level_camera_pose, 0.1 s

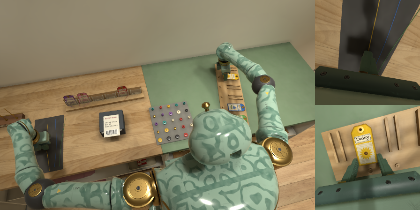R 440 934 769, 31 95 -2, -5 0 -100, 49. L -525 934 302, 0 100 0, 96 0 27, 0. Base. Camera 964, 2 86 51, 100 -2 0
R610734442531595498495500400049 L369734325500600500596500527000 B500500500

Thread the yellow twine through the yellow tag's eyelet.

R610729442531595498496499400040 L369723326500600500596500527000
